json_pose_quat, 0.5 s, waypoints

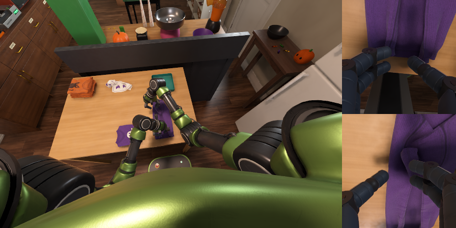R 536 61 70, 0 -5 -100, 19 -98 5, 27, tips 0 -23 146, 12 22 147, -12 22 147. L 327 21 72, 0 -5 -100, 5 -100 5, 22, tips 0 20 146, 12 -18 147, -12 -18 147. Base. Camera 94 -8 822, 43 -6 -90, -15 -99 0
{"right": {"position": [0.536, 0.061, 0.070], "rotation": [0.024, 0.995, 0.094, -0.003], "gripper": 0.027, "thumb": [0.000, -0.023, 0.146], "index": [0.012, 0.022, 0.147], "middle": [-0.012, 0.022, 0.147]}, "left": {"position": [0.327, 0.021, 0.072], "rotation": [0.025, 0.999, 0.027, -0.001], "gripper": 0.022, "thumb": [0.000, 0.020, 0.146], "index": [0.012, -0.018, 0.147], "middle": [-0.012, -0.018, 0.147]}, "base": [0.000, 0.000, 0.000]}

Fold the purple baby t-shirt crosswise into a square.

{"right": {"position": [0.536, 0.055, 0.090], "rotation": [-0.001, 0.999, 0.035, 0.001], "gripper": 0.028}, "left": {"position": [0.328, 0.043, 0.090], "rotation": [0.001, 0.997, 0.078, -0.001], "index": [0.012, -0.019, 0.147], "middle": [-0.012, -0.019, 0.147]}}
